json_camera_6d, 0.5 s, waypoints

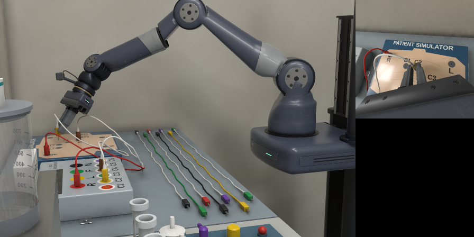R -357 31 1337, -47 86 -22, -63 -15 77, 11. Base. Camera 1237, -2 -98 -20
{"arm": {"position": [-0.357, 0.031, 1.337], "rotation": [-0.625, -0.493, -0.605, -0.626, -0.146, 0.766], "gripper": 0.011}, "base": [0.000, 0.000, 0.000]}

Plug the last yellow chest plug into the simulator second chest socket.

{"arm": {"position": [-0.357, 0.041, 1.339], "rotation": [-0.625, -0.493, -0.605, -0.626, -0.147, 0.766], "gripper": 0.000}, "base": [0.000, 0.000, 0.000]}
